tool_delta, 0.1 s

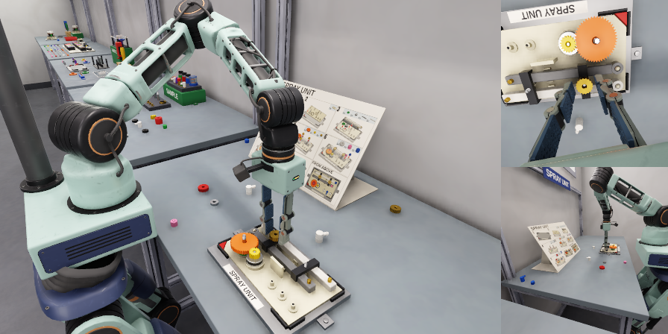R 51 455 561, 0 100 0, -66 0 75, 37. Base. Camera 525, -1 47 88, 100 1 0

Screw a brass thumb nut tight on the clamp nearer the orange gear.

R500500500500500440500 B500500500
